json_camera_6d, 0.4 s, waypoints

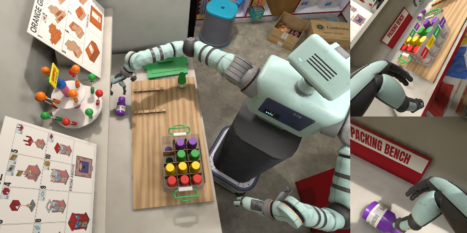R -295 -122 1161, -4 76 65, -100 1 -6, 52, tips 12 7 105, 17 71 106, 3 72 105. L 264 336 858, -2 44 90, 97 22 -9, 40, tips 12 -13 105, 18 -65 106, 3 -66 105. Base. Camera 1109, 1 -44 -90
{"right": {"position": [-0.295, -0.122, 1.161], "rotation": [0.052, 0.650, -0.758, -0.998, 0.005, -0.064], "gripper": 0.052, "thumb": [0.012, 0.007, 0.105], "index": [0.017, 0.071, 0.106], "middle": [0.003, 0.072, 0.105]}, "left": {"position": [0.264, 0.336, 0.858], "rotation": [0.243, -0.869, 0.432, 0.970, 0.224, -0.094], "gripper": 0.040, "thumb": [0.012, -0.013, 0.105], "index": [0.018, -0.065, 0.106], "middle": [0.003, -0.066, 0.105]}, "base": [0.000, 0.000, 0.000]}

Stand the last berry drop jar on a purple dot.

{"right": {"position": [-0.296, -0.094, 1.246], "rotation": [0.019, 0.478, -0.878, -1.000, 0.005, -0.019], "gripper": 0.051, "thumb": [0.012, 0.007, 0.105], "index": [0.017, 0.071, 0.106], "middle": [0.003, 0.072, 0.105]}, "left": {"position": [0.264, 0.335, 0.858], "rotation": [0.243, -0.869, 0.432, 0.970, 0.224, -0.094], "gripper": 0.040, "thumb": [0.013, -0.012, 0.105], "index": [0.018, -0.065, 0.106], "middle": [0.004, -0.066, 0.105]}, "base": [0.000, 0.000, 0.000]}
